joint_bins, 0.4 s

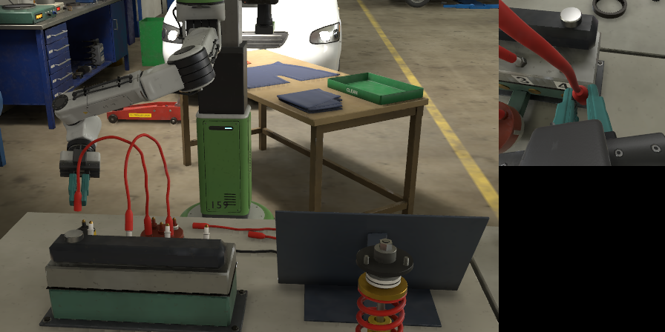R joints -11 89 109 104 -35 -91 -122, 845 -226 978, 77 15 -62, 28 -95 12, 17. Torso joints 483. Base. Camera 2138 318 1578, -93 -9 -36, -9 100 -1

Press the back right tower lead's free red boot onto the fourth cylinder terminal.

113 141 151 138 163 144 134 0 129 128 128 128
